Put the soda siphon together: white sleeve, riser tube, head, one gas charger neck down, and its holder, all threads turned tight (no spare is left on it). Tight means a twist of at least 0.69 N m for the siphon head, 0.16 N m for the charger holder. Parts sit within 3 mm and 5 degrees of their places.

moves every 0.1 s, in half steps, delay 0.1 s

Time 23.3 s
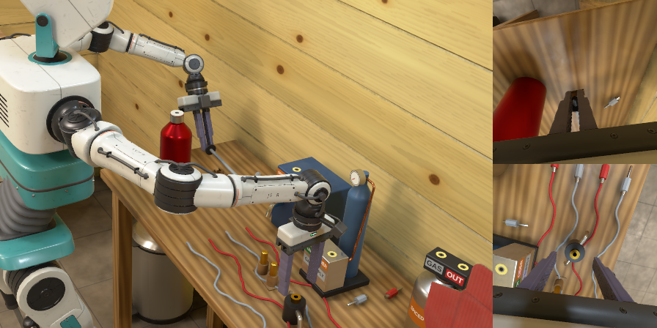C529 R551760571500600500420500440075e482682543 L492764740522589461587500549012e405685759

L490394503523548507500
L493392504525550506500
L493392504525550505500
L495392504526552502500e526436450
L496392506527552499500e518432452
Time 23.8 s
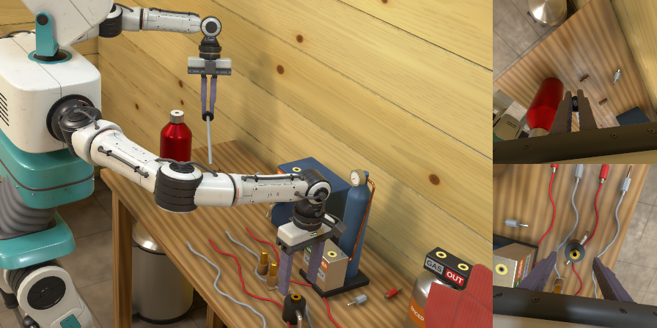C529 R551760571500600500420500440075e482682543 L490731741501598478600499500012e415665745

L496390506527552498500e509438457
L497392505525552494500e500442466
L499392504522552491500e489442474
L501392504522552489500e482440478
L501392504523552486500
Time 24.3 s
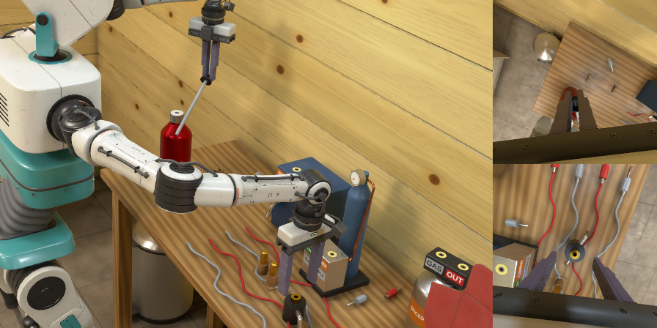C529 R551760571500600500420500440075e482682543 L489705742500600500590500457012e415652738

L503392501522552484500
L503392501519554481500
L502392499517554480500
L501392496516554478500e451456505
L499392490513556475500e449460511
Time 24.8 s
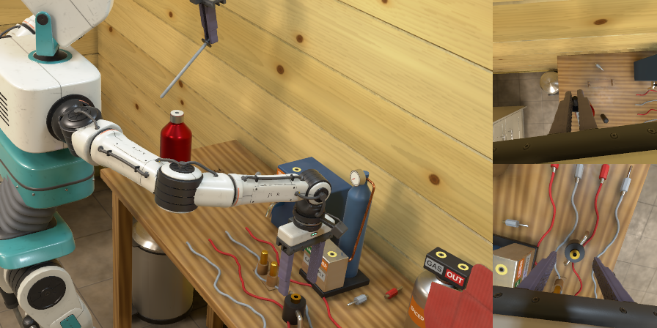C529 R551760571500600500420500440075e482682543 L490675742521597515558500419012e406638736

L498394486510556473500e449470517
L492396484506558473500e451480523
L486400477503560472500e452488526
L473414463501560470500
L460434450498562469500
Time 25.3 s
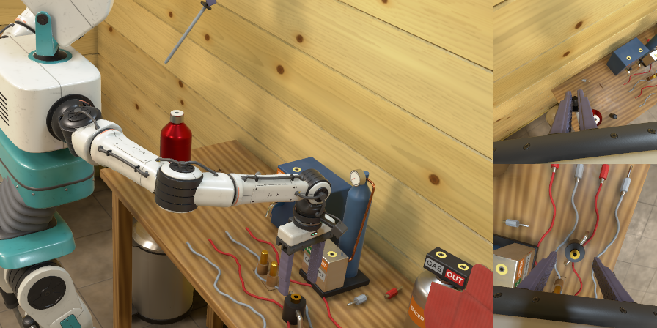C529 R551760571500600500420500440075e482682543 L488646738550587503508500400012e392630741

L450476445494562470500
L447522442491560471500
L454554450487556475500e439584583
L464570459485554480500e455590567
L474580466484552482500e472594556
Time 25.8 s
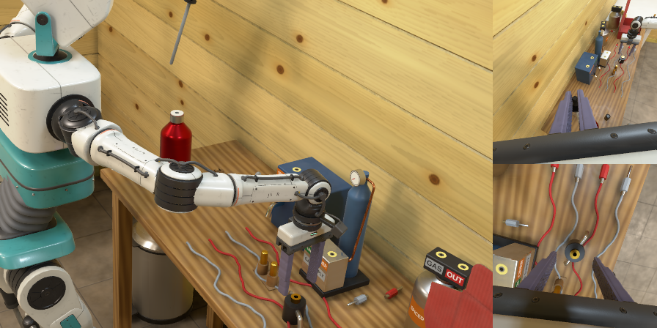C529 R551760571500600500420500440075e482682543 L476643724565569467454501411012e375643761

L481582473484548484500
L486574482485540486500
L489562487486534490500
L492546490492524494500
L496532493494516496500
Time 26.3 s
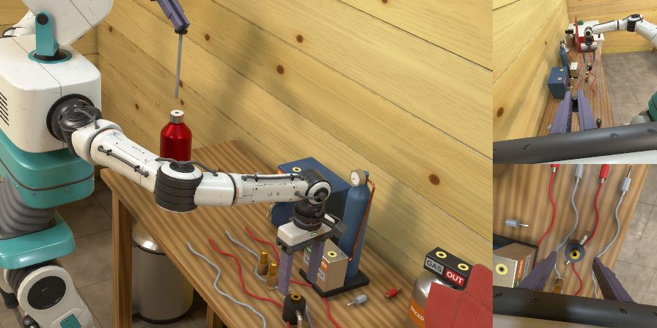C529 R551760571500600500420500440075e482681543 L470662718554553434422500437012e371666771

L497516497
hold
hold
L500500500
hold
